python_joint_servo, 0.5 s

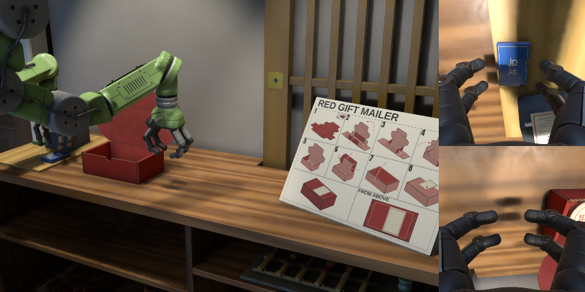R joints 19 -24 73 60 56 -136 -58, 463 -303 102, 7 7 -99, -3 100 7, 32, tips 18 -24 130, 18 23 130, -18 24 131, -18 -23 130. L joints -4 -20 72 50 45 -128 -45, 483 171 66, 0 1 -100, 7 100 1, 74, tips 19 45 146, 18 -45 146, -18 -44 147, -18 45 146. Torso joints 756. Base. Camera -675 -1100 572, 83 46 -31, 48 -88 -2
right.servo_j([0.327, -0.416, 1.282, 1.042, 0.982, -2.367, -1.010])
right.gripper.move(0.032)
right.move_thumb(0.018, -0.024, 0.130)
right.move_index(0.018, 0.023, 0.130)
right.move_middle(-0.018, 0.024, 0.131)
right.move_ring(-0.018, -0.023, 0.130)
left.servo_j([-0.070, -0.357, 1.264, 0.876, 0.786, -2.226, -0.778])
left.gripper.move(0.074)
left.move_thumb(0.019, 0.045, 0.146)
left.move_index(0.018, -0.045, 0.146)
left.move_middle(-0.018, -0.044, 0.147)
left.move_ring(-0.018, 0.045, 0.146)
torso.move(0.756)
base.move(0.000, 0.000, 0.000)

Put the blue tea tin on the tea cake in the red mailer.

right.move_thumb(0.018, -0.025, 0.130)
right.move_ring(-0.018, -0.024, 0.130)
left.servo_j([-0.067, -0.327, 1.211, 0.866, 0.754, -2.175, -0.813])
left.move_thumb(0.019, 0.045, 0.147)
left.move_middle(-0.018, -0.045, 0.147)
left.move_ring(-0.018, 0.046, 0.146)
